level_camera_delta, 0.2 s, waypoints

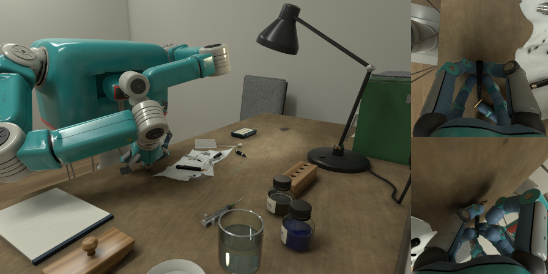R -176 302 696, -25 74 62, -27 -67 69, 7, tips 0 0 123, 19 0 91, 0 20 91, -19 0 91. L -144 285 767, 24 95 20, 93 -28 24, 15, tips 0 14 122, 14 0 122, 0 -14 122, -14 0 122. Camera 315, 0 31 95, 100 1 0

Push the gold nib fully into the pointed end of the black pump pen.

R500501499500500500501t500500500i500500500m500500500r500500502 L501500502500500500485t500495498i493500497m500506497r507500497
